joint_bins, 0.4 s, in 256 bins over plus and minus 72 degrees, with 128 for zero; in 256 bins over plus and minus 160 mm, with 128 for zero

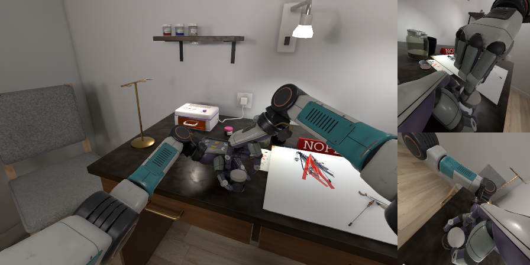R joints 97 -2 -74 36 104 -75 -57, 677 111 79, 0 -1 -100, -2 100 -1, 31, tips 15 13 122, 15 82 123, 6 37 86, -8 31 79, -18 32 70. L joints 66 19 -18 48 86 -85 -10, 683 113 22, -43 -68 -60, -85 53 0, 34, tips 15 -11 122, 15 -84 123, 7 -36 87, -9 -32 78, -18 -32 70. Torso joints 222. Camera 182 35 409, 84 35 -42, 38 -93 0

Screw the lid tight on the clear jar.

126 130 128 133 126 133 133 86 128 128 128 128 128 128 128 128 128 128 128 128 128 128 128 128 128 128 128 128 128 128 73 128 124 128 128 133 128 128 128 128 128 128 128 128 128 128 128
